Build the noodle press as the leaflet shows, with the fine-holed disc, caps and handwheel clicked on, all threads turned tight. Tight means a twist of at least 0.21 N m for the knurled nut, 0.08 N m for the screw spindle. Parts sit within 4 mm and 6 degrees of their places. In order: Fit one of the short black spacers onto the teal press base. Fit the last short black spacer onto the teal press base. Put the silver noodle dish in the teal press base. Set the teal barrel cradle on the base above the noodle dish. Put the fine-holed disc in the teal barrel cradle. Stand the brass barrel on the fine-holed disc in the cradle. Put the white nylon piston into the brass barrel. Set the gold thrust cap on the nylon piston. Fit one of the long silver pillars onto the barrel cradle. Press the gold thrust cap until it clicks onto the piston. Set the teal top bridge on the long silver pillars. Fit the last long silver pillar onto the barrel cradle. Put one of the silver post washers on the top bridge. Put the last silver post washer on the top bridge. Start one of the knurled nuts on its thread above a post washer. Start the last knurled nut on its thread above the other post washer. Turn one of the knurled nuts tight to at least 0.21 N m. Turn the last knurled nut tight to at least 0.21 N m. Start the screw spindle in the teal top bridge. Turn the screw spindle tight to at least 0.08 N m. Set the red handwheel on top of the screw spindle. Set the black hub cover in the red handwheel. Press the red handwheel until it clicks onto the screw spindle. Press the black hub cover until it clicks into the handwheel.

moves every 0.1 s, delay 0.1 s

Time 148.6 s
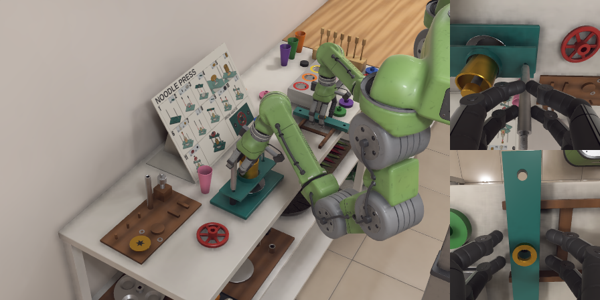C539 R588802672500600500447500415051t518466647i518533646m482534646r482466646e614732599 L512768562468592522444500417000t518508645i518493644m482486647r482514646e568738486

hold
L500501498
hold
hold
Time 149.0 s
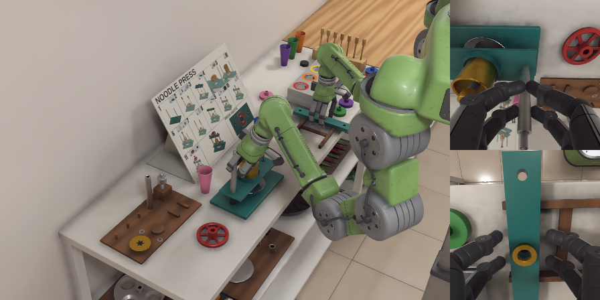C539 R588802672500600500447500415051t518466647i518533646m482534646r482466646e614732599 L512770562468592522444500417000t518508645i518493644m482486647r482514646e568739485

Lr500491497
Lt500503501i500497501m500506498r500495498
Lt500509501i500491502m500498499r500502499
Lt500512502i500487503m500494500r500507500
Lt500510501i500489502m500493500r500507500
L501499499
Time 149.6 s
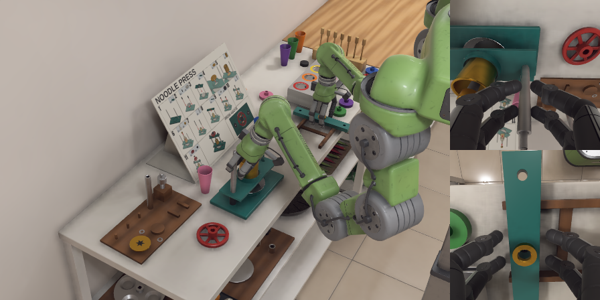C539 R588802672500600500447500415051t518466647i518533646m482534646r482466646e614732599 L512770562468592522444500417014t518516646i518486646m482484646r482516646e568739485

hold
Lm500499500
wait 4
L500500499
hold
hold
